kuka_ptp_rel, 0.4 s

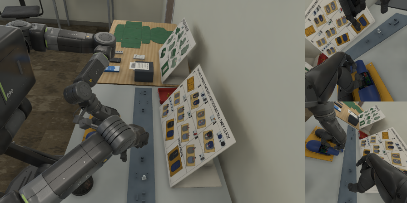R joints 77 51 -66 99 96 -68 -25, 498 -174 933, 0 -1 -100, 38 93 -1, 41, tips 15 8 124, 14 85 125, 6 43 74, -10 40 66, -21 39 60. L joints 88 10 -98 112 48 -95 106, 409 -46 855, -4 1 -100, -100 -5 4, 8, tips 17 -30 107, 18 -60 109, 6 -45 63, -10 -43 56, -22 -41 51. Torso joints 250. Base. Camera 525 -576 1493, 6 76 -65, 100 -2 7

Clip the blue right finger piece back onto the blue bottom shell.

R: PTP_REL {A1 -0.04, A2 0.02, A3 0.02, A4 -0.10, A5 0.07, A6 0.01, A7 -0.14}
R: GRIP(41.0)
L: PTP_REL {A1 -2.42, A2 1.66, A3 -1.25, A4 6.57, A5 -4.62, A6 -1.19, A7 5.50}
L: GRIP(0.0)
